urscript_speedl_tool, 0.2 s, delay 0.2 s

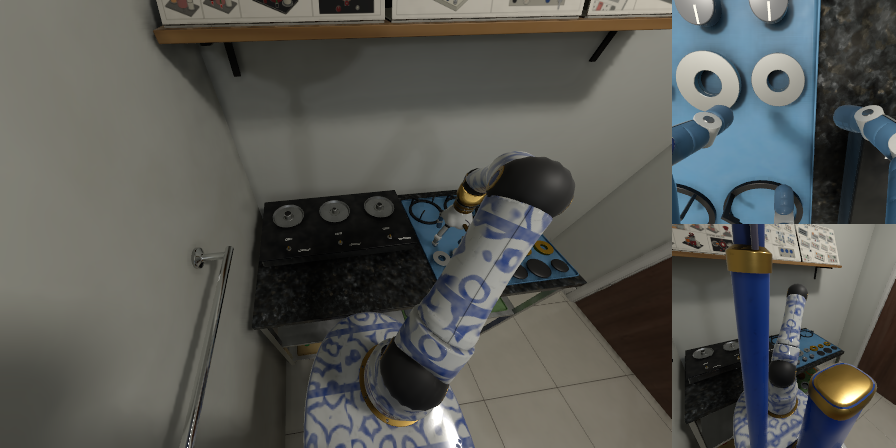R 396 646 492, 1 100 0, -91 0 42, 89, tips 0 -53 146, 45 26 146, -46 26 146. Base. Camera 761, 0 76 65, 100 0 0

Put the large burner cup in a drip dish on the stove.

speedl(in_tool([-0.039, -0.160, 0.133, -0.01, 0.02, 0.04]), a=5)
rq_move(95)
set_thumb([0.000, 0.000, 0.000])
set_index([0.000, 0.000, 0.000])
set_middle([0.000, 0.000, 0.000])
set_base([0.000, 0.000, 0.00])
